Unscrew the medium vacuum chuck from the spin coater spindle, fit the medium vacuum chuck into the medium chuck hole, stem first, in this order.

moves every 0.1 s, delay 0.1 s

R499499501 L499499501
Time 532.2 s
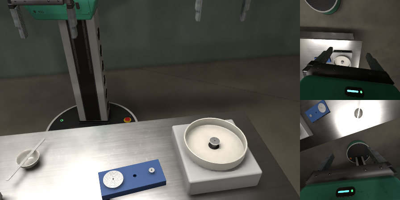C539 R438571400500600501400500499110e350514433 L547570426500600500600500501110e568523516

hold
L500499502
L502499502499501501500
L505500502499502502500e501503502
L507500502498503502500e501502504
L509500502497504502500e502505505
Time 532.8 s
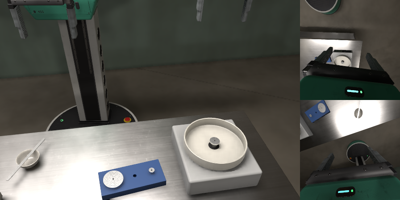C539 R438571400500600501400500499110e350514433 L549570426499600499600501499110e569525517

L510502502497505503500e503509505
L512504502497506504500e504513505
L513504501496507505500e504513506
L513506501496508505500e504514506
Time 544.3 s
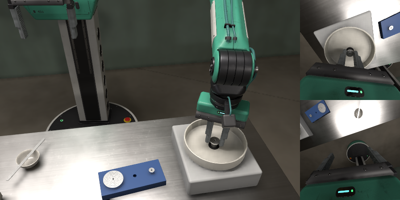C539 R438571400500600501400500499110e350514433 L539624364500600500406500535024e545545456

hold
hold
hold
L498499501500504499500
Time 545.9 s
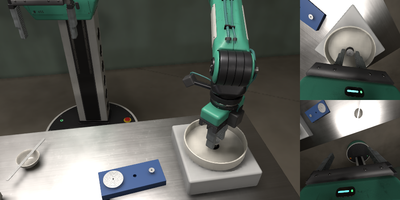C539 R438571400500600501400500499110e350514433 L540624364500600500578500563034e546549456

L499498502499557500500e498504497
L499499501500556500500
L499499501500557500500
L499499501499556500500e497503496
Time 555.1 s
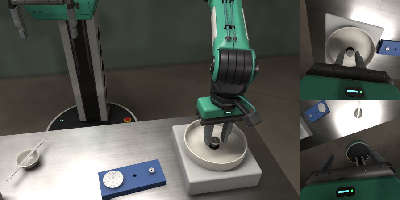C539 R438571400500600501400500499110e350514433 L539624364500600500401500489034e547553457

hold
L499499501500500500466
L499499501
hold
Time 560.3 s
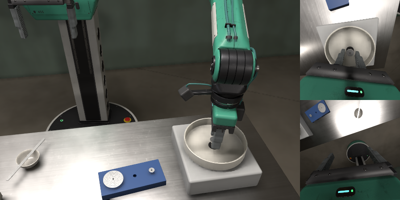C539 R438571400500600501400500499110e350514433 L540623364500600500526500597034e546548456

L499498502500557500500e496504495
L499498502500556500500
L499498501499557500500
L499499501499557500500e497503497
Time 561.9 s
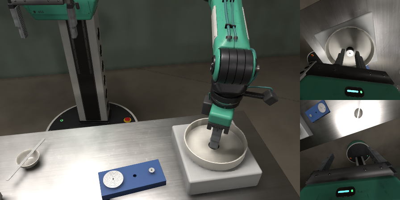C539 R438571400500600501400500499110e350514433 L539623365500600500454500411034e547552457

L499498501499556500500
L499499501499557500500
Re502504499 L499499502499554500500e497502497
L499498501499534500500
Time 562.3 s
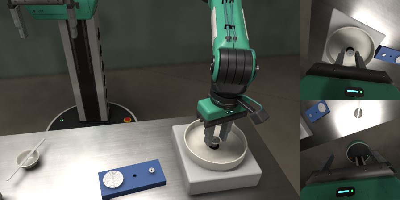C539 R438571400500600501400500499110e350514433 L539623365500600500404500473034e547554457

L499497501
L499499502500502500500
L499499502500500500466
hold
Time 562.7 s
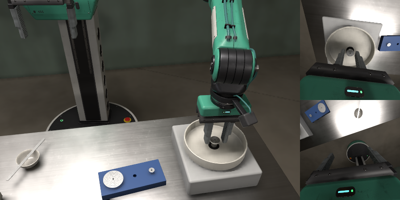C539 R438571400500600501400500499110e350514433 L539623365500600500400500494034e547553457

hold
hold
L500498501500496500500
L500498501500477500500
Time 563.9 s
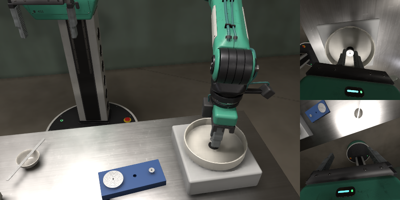C539 R438571400500600501400500499110e350514433 L539623365500600500496500400024e547552457

L500498501501442499500
L500498501501443499500
L500498501501443500500e495497495
L500498501501443500500
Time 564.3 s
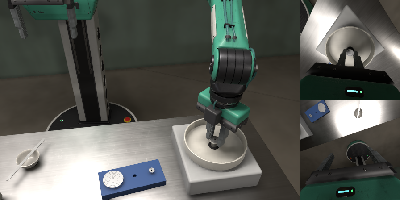C539 R438571400500600501400500499110e350514433 L539623365500600500572500431024e547551457

L500498501501442500500
L500498501501443500500
L500498501500443500500e496497495
L500498501500443499500
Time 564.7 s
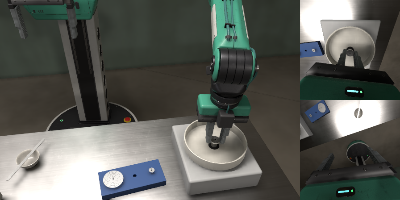C539 R438571400500600501400500499110e350514433 L539623365500600500600500507024e547550457

L500498501501443499500
L500498501501443499500
L499498501500443499500e496497496
L499498501500443499500
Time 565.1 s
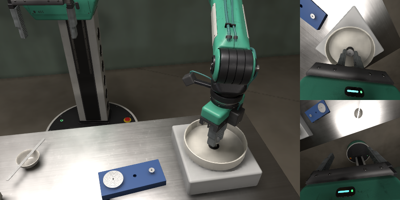C539 R438571400500600501400500499110e350514433 L539623365500600500562500579024e546549457

L499498501501443499500
L499498501501443500500e495498495
L499498501501443500500
L500498501501443499500
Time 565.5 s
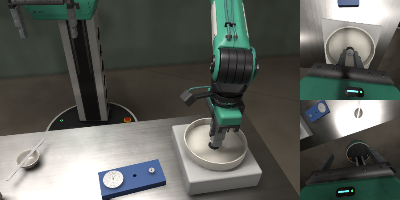C539 R438571400500600501400500499110e350514433 L539623365499600500482500598024e546548456

L500498501501443499500e495498496
L499498501501443500500
L499498501500447500500e495496494
L499498501500467500500
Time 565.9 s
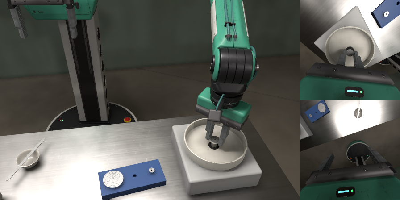C539 R438571400500600501400500499110e350514433 L539623365500600500415500553024e546546456

hold
L500498501500498500500
hold
L500499501500500500510
hold
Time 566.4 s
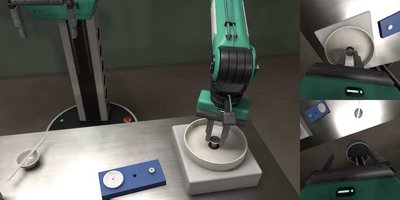C539 R438571400500600501400500499110e350514433 L539623365500600500406500535024e545545456

hold
L498498501
L498498501500504499500
L499498502500523499500
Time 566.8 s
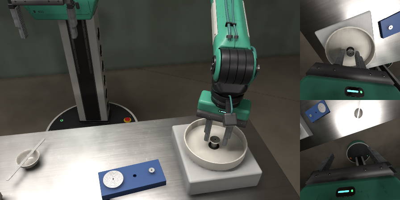C539 R438571400500600501400500499110e350514433 L540623364499600500406499535034e545545456

L499499502499544500500
L499499502499555501500e499506498
L499498501500557500500
L499498501499556500500
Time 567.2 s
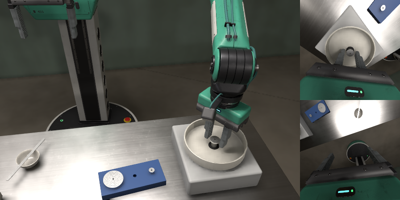C539 R438571400500600501400500499110e350514433 L540623365500600500438500578034e546546456

L499499501499556500500e498505498
L499499502499557500500
L498498501500557500500
L499499502500557500500e497505497
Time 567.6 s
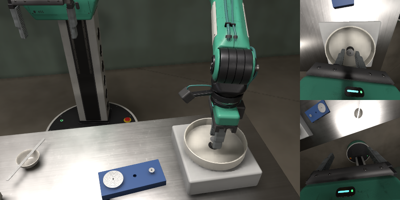C539 R438571400500600501400500499110e350514433 L539623364500600500516500599034e546548457

L499498501499557500500
L499498501499557500500e497503496
L499498502500557500500
L499498501499557500500
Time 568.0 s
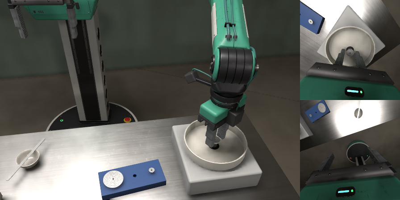C539 R438571400500600501400500499110e350514433 L539623365500600500584500554034e547549457

L499499501499557500500e497504496
L499499501499557500500
L499498501499556500500
L499498502500556500500e497503498
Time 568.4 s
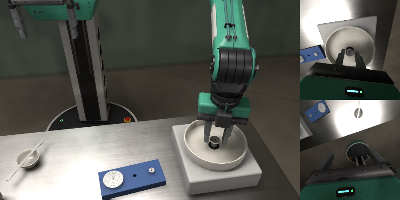C539 R438571400499600501400499499110e350514433 L539623364500600500596500473034e547550457

L499498502500557500500
L499498501499556500500
L499500501499556500500e497504497
L500499501499557500500
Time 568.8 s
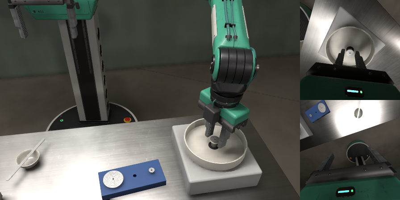C539 R438571400500600501400500499110e350514433 L539623365500600500545500411034e547552457

L499498501499557500500e497503497
L499498502499557500500
L499498501499557500500e497503497
L499498501499556500500
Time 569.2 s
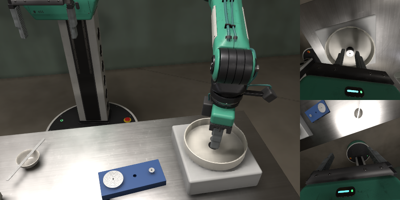C539 R438571400500600501400500499110e350514433 L539623365500600500464500407034e547552457

L499498501499557500500e497502497
L499499502499557500500
L499499502499553500500
L499499502500533500500
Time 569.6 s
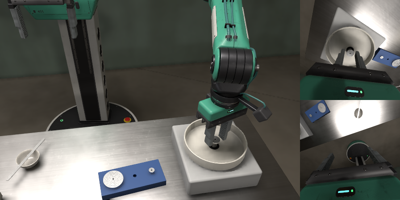C539 R438571400500600501400500499110e350514433 L539623364500600500406500465034e547553457

L499498501500513500500
hold
L499498501500500500466
hold
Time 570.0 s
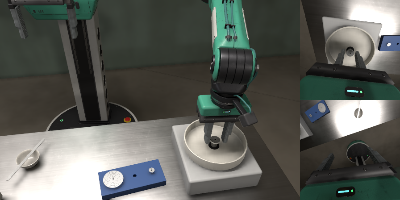C539 R438571400500600501400500499110e350514433 L539623365500600500400500494034e547554458

hold
hold
Re503503499 L500499501500496500500e496498496
L500499501500476499500e496498496
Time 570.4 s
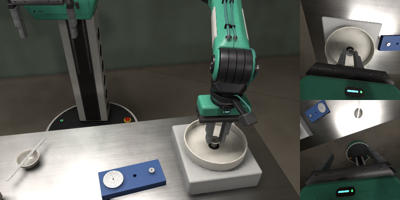C539 R438571400500600501400500499110e350514433 L539623365500600500400500494024e547554457

L500498501500455499500
L500498501500445499500e497498498
L500498501501444499500
L500498501501444499500
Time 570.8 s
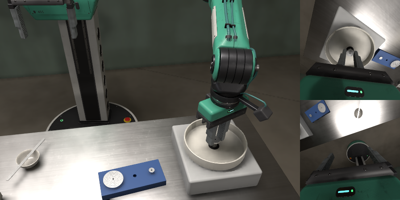C539 R438571400500600501400500499110e350514433 L539623365500600500418500443024e547553457

L499498501501443499500e496500497
L499498501501443499500
L499498501501443500500e495499494
L500498501501442500500
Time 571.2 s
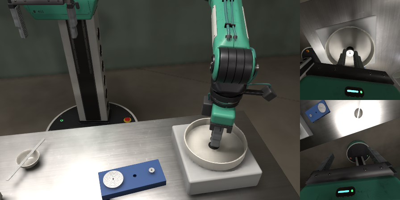C539 R438571400500600501400500499110e350514433 L539623365500600500486500401024e547552457

L500498501501442499500e495499494
L500498501501443499500
L499498501501443500500e495498494
L499498501501444500500
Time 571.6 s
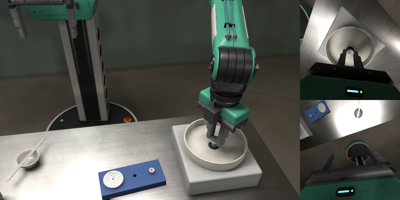C539 R438571400500600501400500499110e350514433 L539623365500600500565500424024e547551457

L500498501501444500500
L500498501501443500500e496498497
L500498501500443500500
L500498501500443499500
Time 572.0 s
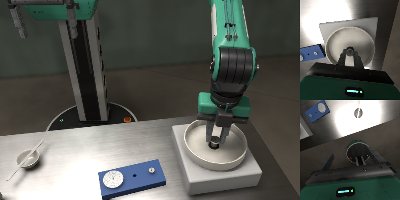C539 R438571400500600501400500499110e350514433 L539623365500600500600500497024e547550457

L500498501501444499500e495499495
L499498501501443500500
L499498501500443499500e496497496
L500498501500443499500
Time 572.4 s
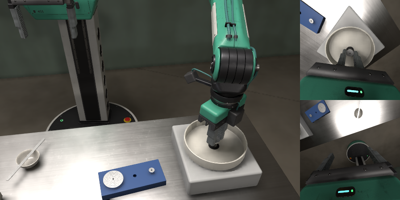C539 R438571400500600501400500499110e350514433 L539623365499600500569500572024e546549457

L500498501501444499500
L500498501501443500500e495498495
L500499501501443500500
L500499501501443499500
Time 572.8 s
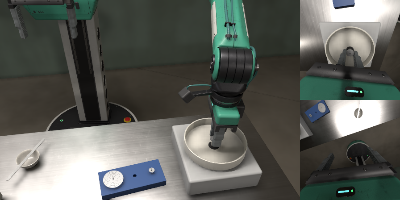C539 R438571400500600501400500499110e350514433 L539623365500600500493500600024e546548457

L500499501501442499500e494496494
L500499501501443499500
L500499501501447500500
L500499501500467500500
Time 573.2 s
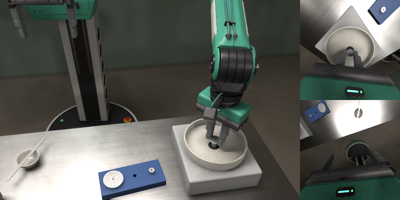C539 R438571400500600501400500499110e350514433 L539623365500600500421500561024e545546456

L500499501500487500500
hold
hold
L500499501500501500510
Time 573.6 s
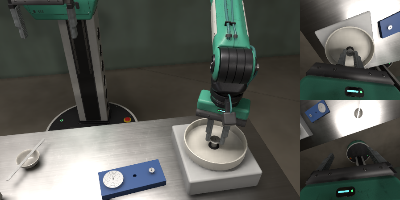C539 R438571400500600501400500499110e350514433 L539623365500600500406500535024e545546456

hold
hold
L498498502
L498498502500504500500
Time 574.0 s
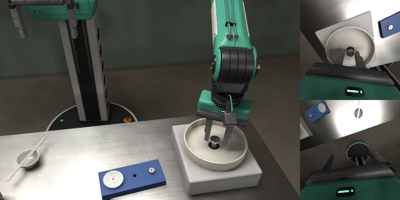C539 R438571400500600501400500499110e350514433 L540623364500600500406500535034e545546456

L499498502499523500500
L499499501499544500500e497503497
L499498501499555500500
L498498501499556500500
